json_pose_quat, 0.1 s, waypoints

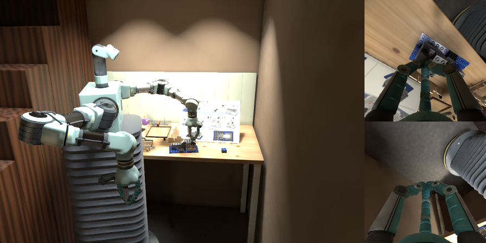R 148 -518 170, 1 0 -100, 14 99 0, 0, tips 0 -7 146, 7 5 146, -6 5 146. L 522 221 82, 1 0 -100, -58 -82 0, 0, tips 0 6 146, 5 -3 147, -5 -3 146. Base. Camera 225 -1427 810, 13 93 -34, 99 -14 -1
{"right": {"position": [0.148, -0.518, 0.170], "rotation": [0.004, 0.069, 0.998, -0.002], "gripper": 0.000, "thumb": [0.000, -0.007, 0.146], "index": [0.007, 0.005, 0.146], "middle": [-0.006, 0.005, 0.146]}, "left": {"position": [0.522, 0.221, 0.082], "rotation": [0.001, -0.953, 0.302, -0.004], "gripper": 0.000, "thumb": [0.000, 0.006, 0.146], "index": [0.005, -0.003, 0.147], "middle": [-0.005, -0.003, 0.146]}, "base": [0.000, 0.000, 0.000]}

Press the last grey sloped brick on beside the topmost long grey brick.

{"right": {"position": [0.149, -0.518, 0.170], "rotation": [0.005, 0.067, 0.998, -0.004], "thumb": [0.000, -0.004, 0.145], "index": [0.003, 0.004, 0.144], "middle": [-0.002, 0.002, 0.144]}, "left": {"position": [0.521, 0.223, 0.067], "rotation": [-0.003, -0.953, 0.302, 0.000], "gripper": 0.043, "thumb": [0.000, -0.021, 0.126], "index": [-0.030, 0.018, 0.112], "middle": [0.029, 0.017, 0.113]}}
